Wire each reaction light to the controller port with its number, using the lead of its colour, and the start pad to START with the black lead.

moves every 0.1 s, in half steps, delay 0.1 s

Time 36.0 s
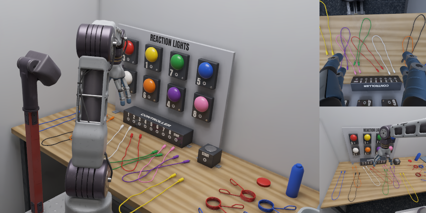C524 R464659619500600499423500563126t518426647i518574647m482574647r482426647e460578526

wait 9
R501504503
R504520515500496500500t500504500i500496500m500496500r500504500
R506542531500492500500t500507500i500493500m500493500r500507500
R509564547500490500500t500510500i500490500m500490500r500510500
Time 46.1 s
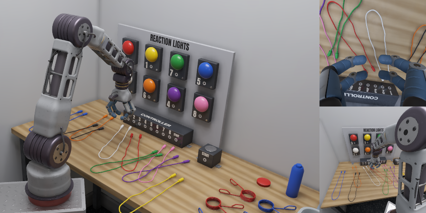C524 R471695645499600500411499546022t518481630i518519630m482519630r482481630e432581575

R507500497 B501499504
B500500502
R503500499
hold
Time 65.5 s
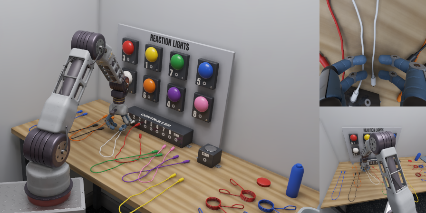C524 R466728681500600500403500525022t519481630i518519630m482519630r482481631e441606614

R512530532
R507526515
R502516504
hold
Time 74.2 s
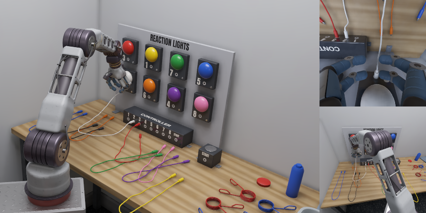C524 R463686709515596524416500555024t518480631i518520630m482520630r482481631e431596605

R508502396489476505500
R512508399489474505500
R516520402489474505500
R523530407488474504500
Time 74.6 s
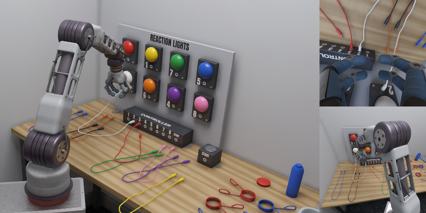C524 R465687688508598520407500538022t518481631i518519631m482519630r482481631e431588592

R531542412489474502500
R536552420489472502500
R540560428489474502500
R543566435489476502500
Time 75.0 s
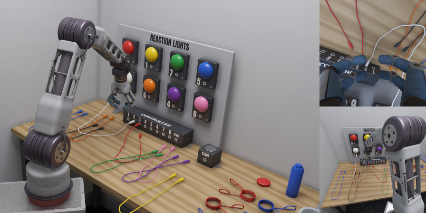C524 R470695671503599514402500522022t518481631i518519631m482519630r482481631e434586588

R543570437490476500500
R544570440490476500500
R546570444490476500500
R550568452491476499500
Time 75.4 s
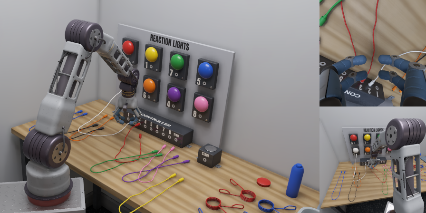C524 R479710658500600508400500504022t518481631i518519631m482519630r482481631e441589589

R556564471491478499500
R561556489492482497500
R554540506494488498500
R541524514497492498500
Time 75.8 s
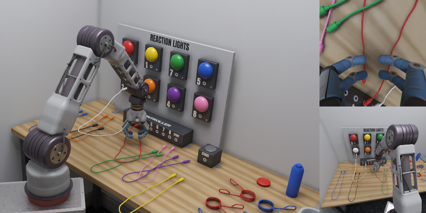C524 R492724651500600501401500487022t518481631i518519631m482519630r482481631e453597596

R524512511
hold
hold
hold
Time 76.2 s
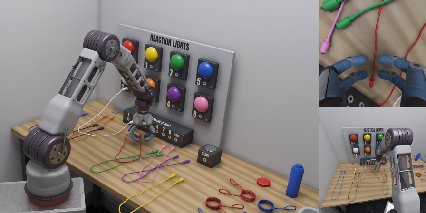C524 R496726653500600500401500484022t518481631i518519631m482519630r482481631e454599598

R496504519500508500500
R494510540500514500500
R491520552500516500500
R492524550500516500500
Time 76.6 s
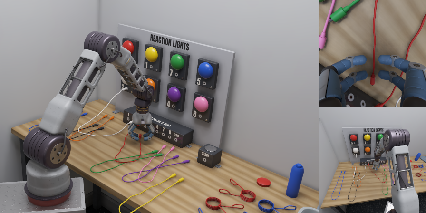C524 R495728659500600500400500492022t518481631i518519631m482519630r482481631e455602602

R495528533500512500500
R498526513
R501516503
R500508500
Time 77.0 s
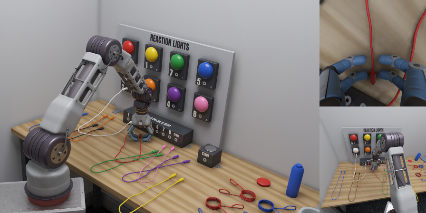C524 R494733664500600500400500497022t518481630i518519630m482519630r482481630e456606606

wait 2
Rt500503500i500497500m500497500r500503500
Rt500504500i500496500m500495500r500505500
Rt500504500i500496500
Rt500503500i500496500m500496500r500505500
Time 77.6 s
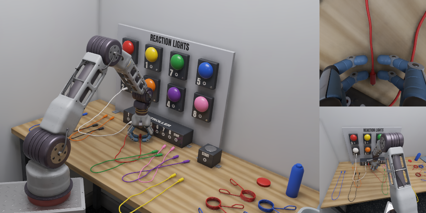C524 R494733664500600500400500497015t518484630i518515630m482515630r482485630e456606606

Rt500503501i500496501m500496501r500505501
Ri500496501m500496501
Rt500503500i500496500m500501500r500499500
Rt500504500i500495500m500501500
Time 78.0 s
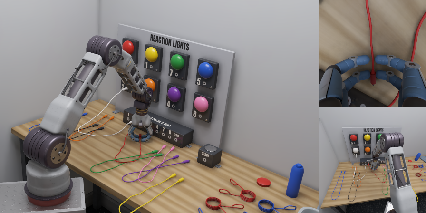C524 R494733664501600500400501497007t518488631i518511630m482513631r482487631e456606606

Rt500504500i500495500
Rt500504500i500496500
Rt500504500i500495500
hold
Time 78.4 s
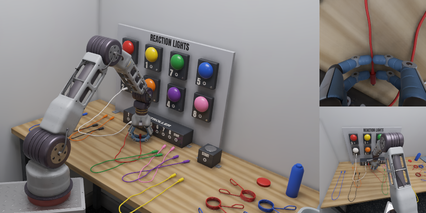C524 R494733664500600500400500497000t518492631i518508631m482514630r482486631e456606606

Rt500504500i500495500
Rt500504497i500493496m500493497r500507497
Rt500512491i500481486m500480488r500520488
Rt500519484i500471475m500471478r500529478
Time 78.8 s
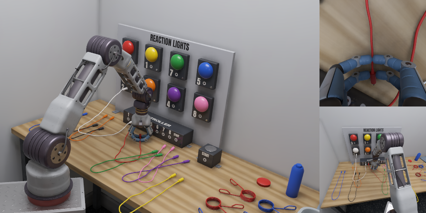C524 R494733664500600500400500497000t518493630i518506630m482511630r482488630e456606606

R498488499502502501500t500520483i500470473m500471476r500530476
R498462499502504501500
R495432504504508501500t500520484
R487412515507514500500m500471477r500529477
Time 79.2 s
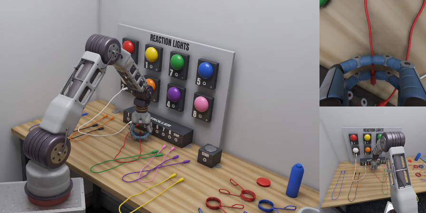C524 R494726664500600501400500501000t518494629i518505629m482511629r482489629e454602603

R479400524508518498500
R474400531508520498500i500470474
R470404533510522500500
R467406538510522500500
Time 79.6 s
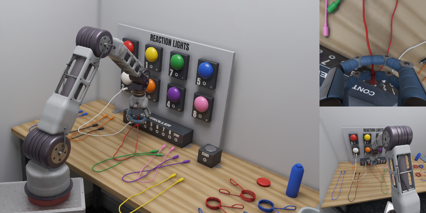C524 R489705670502600508401501515000t518495629i518504629m482511629r482489629e446594596

R463408540510522500500
R461410543510522500500
R455414547511522498500
R450418551509522497500
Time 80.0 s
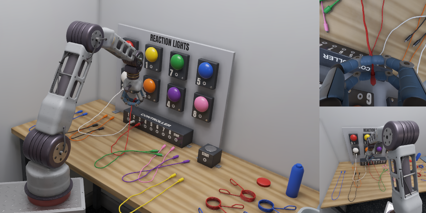C524 R481686679505599515405500531000t518495629i518504629m482511629r482489629e438589592

R447422553509522497500
R444428556509522497500
R441430557509522497500
R440432558509522497500
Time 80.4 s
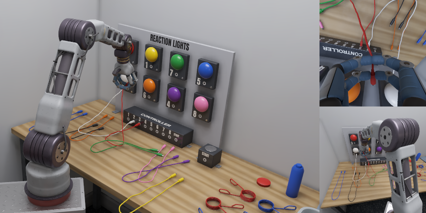C524 R469671691511597520411500546000t518495629i518504629m482511629r482489629e431588592

R445434562509520497500
R452442569509520494500
R471456574506518495500
R491476576505514496500
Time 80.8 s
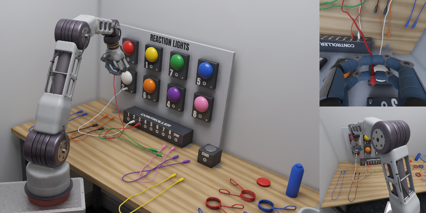C524 R460659704517596523418500557000t518495629i518504629m482511629r482489629e428590596

R508490569504510498500
R512496557504508498500
R510500538
R505502518
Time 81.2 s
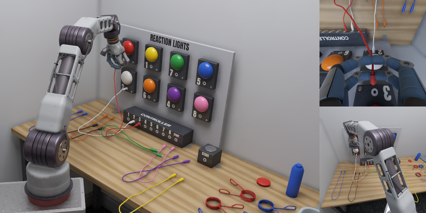C524 R461657718520595524423500563000t518495629i518504629m482511629r482489629e429599610

hold
hold
hold
R500498500
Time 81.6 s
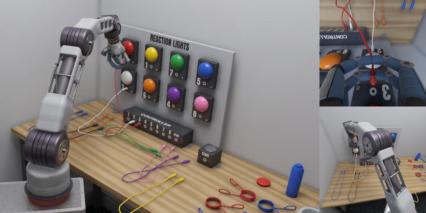C524 R462657718520595524422500563000t518495629i518504629m482511629r482489629e429600611

R505496506500502500500
R511494512500504500500
R511496515
R511496512
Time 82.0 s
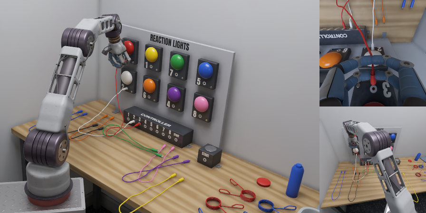C524 R463656720521595524424500565000t518495629i518504629m482511629r482489629e430602613

R509496511
R509494511
R508490510
R507484507
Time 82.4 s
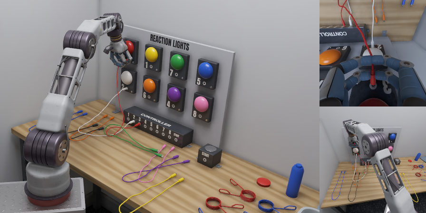C524 R464655722520595524424500564000t518495629i518504629m482510629r482489629e431604616

R507478507
R509476508
R511478512r500530476
R514484515r500530475
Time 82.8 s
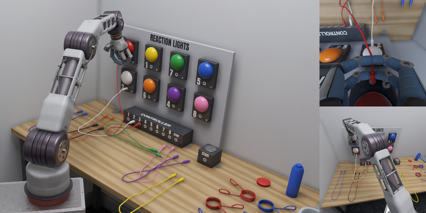C524 R465652723520595523424500564000t518495629i518504629m482511630r482488630e431606617

R514490515m500470475
R515492513r500531474
R512494511
hold
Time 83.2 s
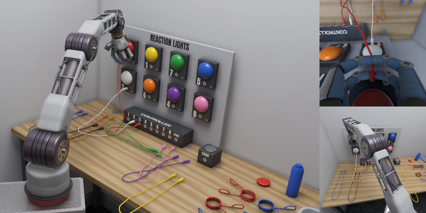C524 R465652723520595523424500564000t518495629i518504629m482510630r482488631e432607618

R505496503
R499496494
R497496493
hold
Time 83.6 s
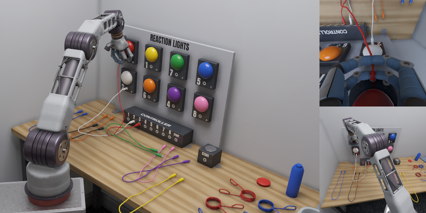C524 R466652723520595524424500564000t518495629i518504629m482511631r482489631e431605617

Rm500469474
hold
R501496498i500471475m500470474
R503496502t500512490i500480484m500477482r500523482
R507496505t500498498i500498496m500493494r500507494
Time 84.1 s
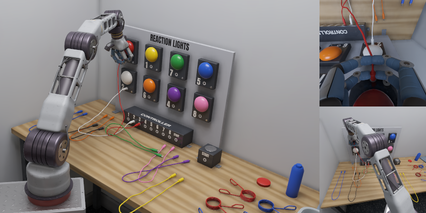C524 R465652723520595524423500564000t518495629i518504629m482511631r482489631e432606617

Rt500487502i500513501m500506499r500494499
R502492501t500486503i500516502m500509500r500492500
R491478484t500488502i500516502m500509501r500492501
R478468461499502502500t500496500i500507501m500505501r500495501
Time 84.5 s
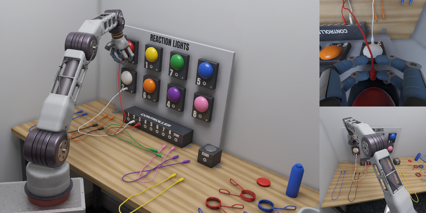C524 R465650722521595524424500564021t518481631i518518630m482518630r482482630e431605616

R474472429498502503500i500501500r500499500
R477490406495502504500m500499500
R493510393495502504500t500501500r500501500
R513530397494502505500
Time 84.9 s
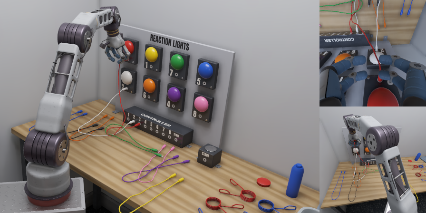C524 R461648705519596522425500566023t518480631i518519630m482519630r482481630e427591599

R533544403494502505500
R541552412494502505500
R549556418492502504500
R553558420492502504500
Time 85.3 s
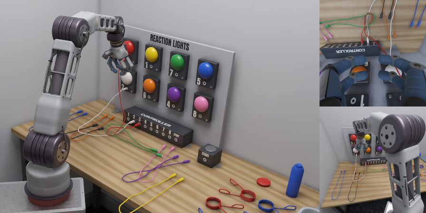C524 R469658685515597518425500567022t518481631i518519630m482519630r482481630e429585586

R554560421494504505500
R556560422494504505500
R555560424495502504500
R555560424495502504500
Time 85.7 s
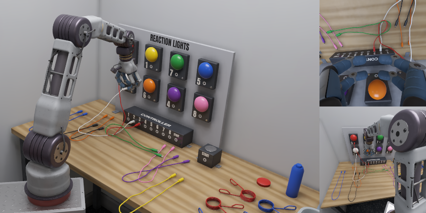C524 R479669671512598514427500568022t518481631i518519630m482519630r482481630e431583580

R554558421495502504500
R555560424492502504500
R555558424494502505500
R555560424495502504500
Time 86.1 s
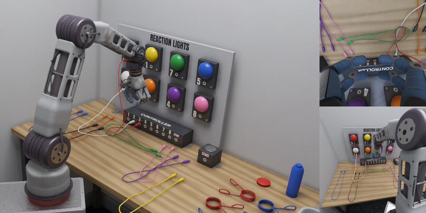C524 R492683652508599510428499569022t518481631i518519630m482519630r482481630e436582576

R556558422495502504500
R555560424493502503500
R556560422495502504500
R554560421495502504500
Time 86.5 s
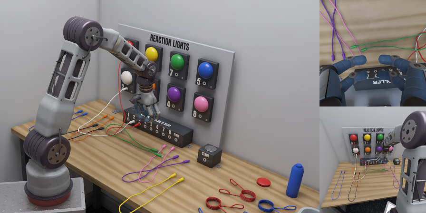C524 R503696636505600506429499570022t518481631i518519630m482519630r482481630e443584574

R556558422495504504500
R554560425493502503500
R554564433495502504500
R551568440495502504500
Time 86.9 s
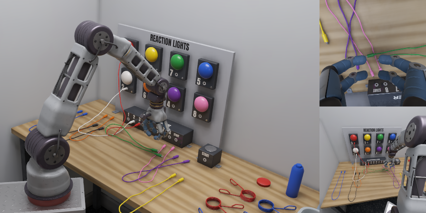C524 R514709620502600503430499571022t518481631i518519630m482519630r482481630e454587574

R547570457496502502500
R543568473496502502500
R533560487
R525548493
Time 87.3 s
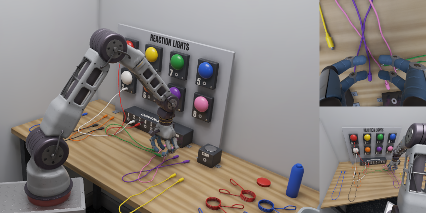C524 R523723613500600501431499572022t518481631i518519630m482519630r482481630e466594577

R512526496498500499500
R506510499
hold
hold
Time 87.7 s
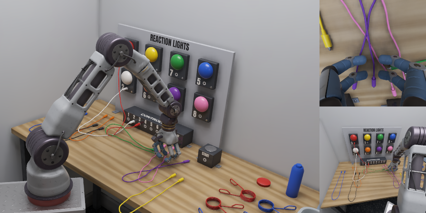C524 R525726613500600500431500572022t518481631i518519630m482519630r482481630e468596578

R514504512
R528510526500502500500
R536520532500504500500
R533524530
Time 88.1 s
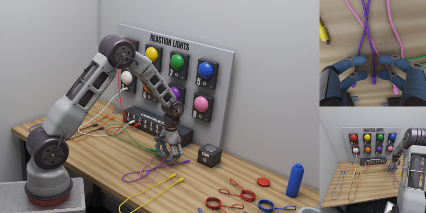C524 R529728616500600500431500573022t518481631i518519630m482519630r482481630e471599579

R521528519
R509526508
R502516501
hold
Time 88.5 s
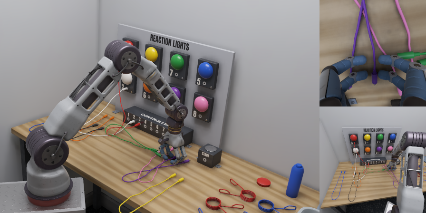C524 R533733619500600500432500573022t518481630i518519630m482519630r482481630e476604583

Ri500500501
hold
hold
hold
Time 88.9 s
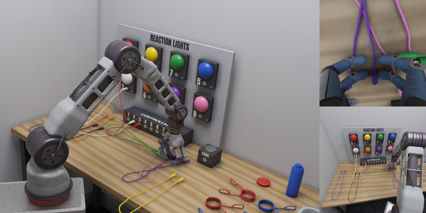C524 R533733619500600500432500573022t518481630i518519630m482519630r482481630e476604583

Rt500501501i500499501m500499501r500501501
Rt500505500i500496500m500496500r500505500
Rm500495500
Rt500504500i500495500m500495500r500505500
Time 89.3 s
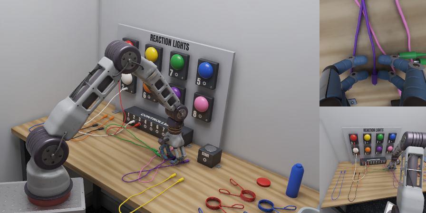C524 R533733619500600500432500573016t518485630i518517630m482516630r482485630e476604583

Rt500503500i500496500m500495500r500505500
Ri500496500m500495500r500505500
Rt500503500i500496500m500501500r500500499
Rt500503500i500496500m500501500r500499500
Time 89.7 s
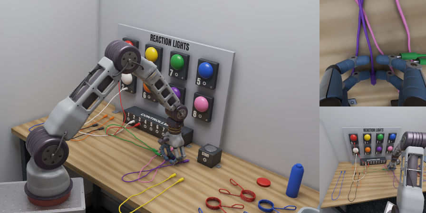C524 R533733620500600500432500573010t518487630i518514630m482513631r482487631e476604583

Rt500504500i500495500
hold
Rt500504500i500496500
Ri500495500
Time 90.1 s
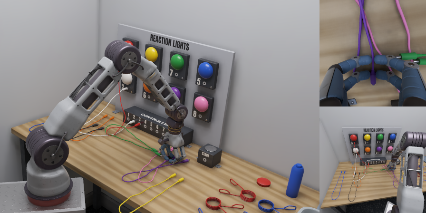C524 R533733620500600500432500573003t518491630i518510630m482514631r482486631e476604583

Rt500503500
Rt500504500i500501500
Ri500501500
Rt500499499i500498499m500499499r500501499
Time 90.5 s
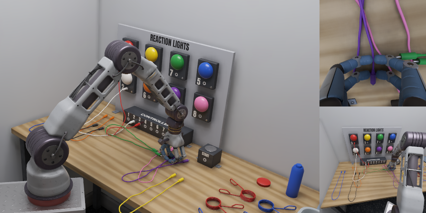C524 R533733619500600500432500573001t518494631i518511631m482514631r482486631e476604583

Rt500507494i500485492m500486492r500514492
Rt500514488i500474482m500475483r500525483
R498498499t500520483i500469473m500470475r500530475
R497476501502500501500t500519484i500470475m500471476r500528477
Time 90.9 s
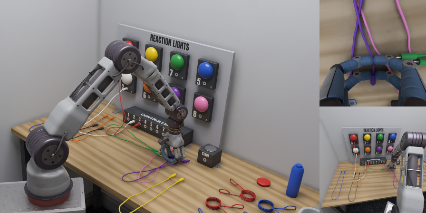C524 R533733619500600500432500573000t518496628i518505628m482511629r482490628e476604583

R493448507503498502500t501517487i500474478m500471477r500528478
R479426524505496503500
R462418542505496506500
R448424554507496507500m500471478
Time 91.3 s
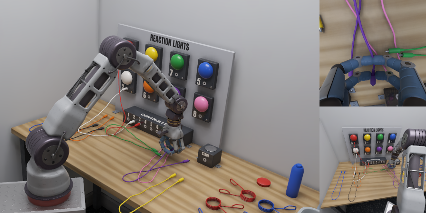C524 R529722623498600503431497572000t519496628i518505628m482511628r482490628e471600581

R442436560509494508500i500473478
R434456568508494510500
R429474575508494510500
R425494577508494510500t499518486
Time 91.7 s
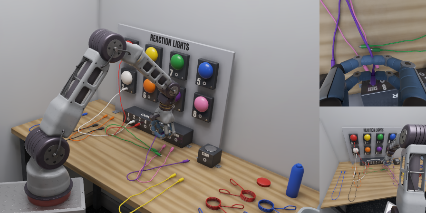C524 R514710638491599508428488569000t519496628i518505628m482511628r482490628e460594583

R423506576509494508500
R423516576509494508500
R426520575509494508500
R433526573509494508500t501518486
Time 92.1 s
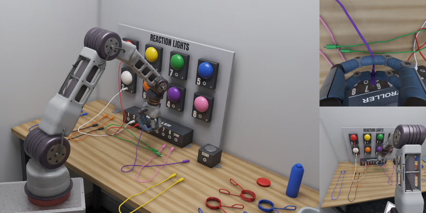C524 R498712655485598513426480565000t518496628i518505628m482511628r482490628e456595590

R441534571507496507500
R455546561505496506500
R470554550505496506500
R486548539504498505500
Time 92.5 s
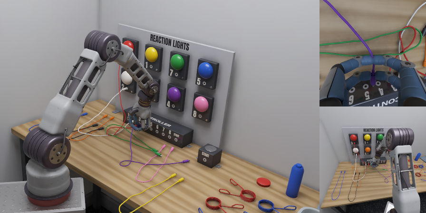C524 R488721668480597517425474561000t519496628i518506628m482511628r482490628e456601599

R491540530
R496524517502500501500
hold
R501498498
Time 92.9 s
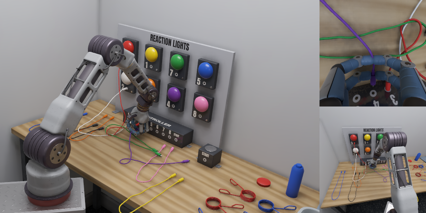C524 R487726672479596517426472561000t519496628i518506628m482511628r482490628e458605603

hold
hold
hold
R508500510500498500500
R516502519500496500500
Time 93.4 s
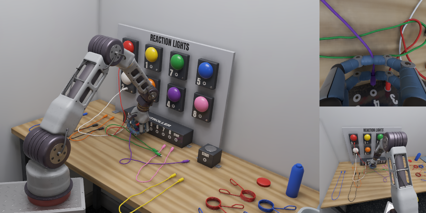C524 R488726672479596517425472560000t519496628i518506628m482511628r482490628e458605603

R520504521
R516502519
R511500515
R511500512
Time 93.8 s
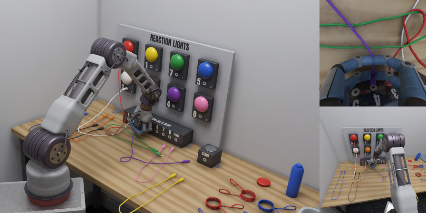C524 R491727676478596517424472559000t519496628i518506628m482511628r482490628e460608606

R511500512
R511500515
R513498516
R515498517
